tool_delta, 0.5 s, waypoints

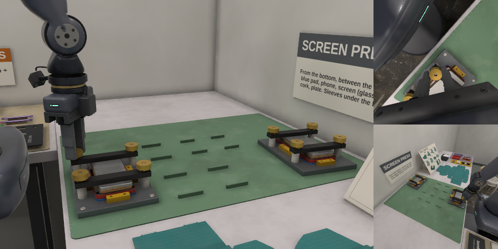R -221 256 615, 0 100 0, 16 0 99, 27. Base. Camera 320, 0 31 95, 100 -1 0

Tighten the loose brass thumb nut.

R499500500500500635495 B500500500
